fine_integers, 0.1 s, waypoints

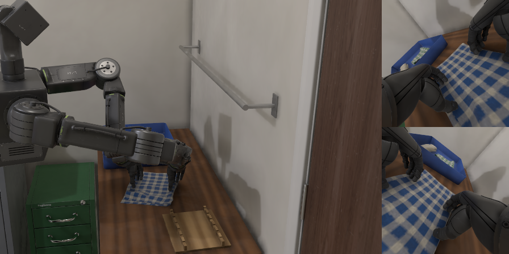R 551 -8 24, -9 8 -99, 41 91 4, 50, tips 12 8 104, 18 70 105, 3 71 105, -10 71 102, -23 73 92. L 442 58 24, 11 -5 -99, -62 -78 -3, 49, tips 13 -8 105, 18 -70 105, 3 -71 105, -11 -71 102, -23 -72 92. Base. Camera -5 -1434 781, 38 86 -33, 92 -40 2
55089,-824,2360,-6397,-29659,-940,4982,1222,805,10446,1787,7039,10510,332,7054,10493,-1049,7089,10216,-2318,7254,9152,44232,5844,2369,29519,-10319,1889,4933,1262,-842,10475,1804,-6986,10508,313,-7083,10535,-1090,-7113,10237,-2291,-7250,9173,0,0,0

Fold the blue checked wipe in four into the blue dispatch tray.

55007,-748,1456,-6454,-29642,-900,5006,1228,782,10445,1784,7077,10510,337,7019,10498,-1047,7106,10218,-2319,7250,9154,44314,5832,1505,29464,-10429,1898,4963,1273,-819,10474,1801,-6956,10508,318,-7042,10539,-1087,-7081,10238,-2291,-7199,9175,24,-2,-1
